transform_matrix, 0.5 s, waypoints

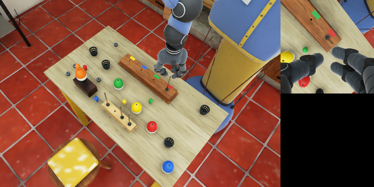R 557 -28 229, -11 -2 -99, -82 57 8, 12, tips 0 -18 177, 15 17 179, -15 17 178. Base. Camera 981 292 992, -30 -36 -88, -80 60 2
matrix: -0.560 -0.821 -0.112 0.557 -0.825 0.565 -0.020 -0.028 0.080 0.081 -0.993 0.229; gripper: 0.012; thumb: 0.000 -0.018 0.177; index: 0.015 0.017 0.179; middle: -0.015 0.017 0.178
base: 0.000 0.000 0.000

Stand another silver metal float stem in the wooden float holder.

matrix: -0.559 -0.820 -0.124 0.751 -0.825 0.565 -0.017 0.000 0.084 0.093 -0.992 0.229; gripper: 0.013; index: 0.015 0.017 0.178
